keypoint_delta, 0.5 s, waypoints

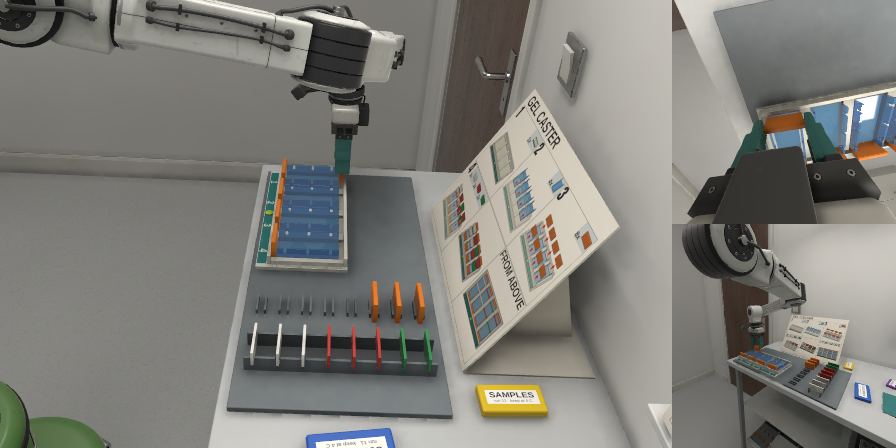R 41 631 1139, 0 100 -7, 0 -7 -100, 55. Base. Camera 707, 3 57 82, 100 -5 0

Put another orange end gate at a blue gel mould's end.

R501513498500499502499503513 B500500500
